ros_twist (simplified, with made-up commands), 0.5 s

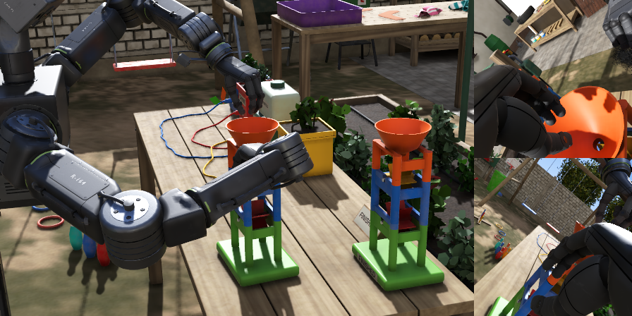R 469 -185 279, -15 48 -86, -11 86 50, 28, tips 13 19 104, 20 60 106, 5 60 105, -9 34 55, -18 33 50. L 513 -12 370, 15 -15 -98, -69 69 -21, 16, tips 12 -25 105, 20 -53 105, 5 -53 105, -8 -34 55, -18 -33 50. Base. Camera 253 -1428 795, 15 92 -35, 98 -18 -4

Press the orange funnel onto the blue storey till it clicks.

right_twist: {linear: {x: 0.000, y: -0.001, z: 0.000}, angular: {x: 0.00, y: 0.00, z: 0.00}}
right_gripper: {position: 0.028}
right_thumb: {thumb_x: 0.000, thumb_y: 0.000, thumb_z: 0.000}
right_index: {index_x: 0.000, index_y: 0.000, index_z: 0.000}
right_middle: {middle_x: 0.000, middle_y: 0.000, middle_z: 0.000}
right_ring: {ring_x: 0.000, ring_y: 0.000, ring_z: 0.000}
right_little: {little_x: 0.000, little_y: 0.000, little_z: 0.000}
left_twist: {linear: {x: 0.011, y: -0.014, z: -0.124}, angular: {x: 0.08, y: 0.08, z: -0.02}}
left_gripper: {position: 0.016}
left_thumb: {thumb_x: 0.000, thumb_y: 0.000, thumb_z: 0.000}
left_index: {index_x: 0.000, index_y: 0.000, index_z: 0.000}
left_middle: {middle_x: 0.000, middle_y: 0.000, middle_z: 0.000}
left_ring: {ring_x: 0.000, ring_y: 0.000, ring_z: 0.000}
left_little: {little_x: 0.000, little_y: 0.000, little_z: 0.000}
cmd_vel: {linear: {x: 0.000, y: 0.000}, angular: {z: 0.000}}
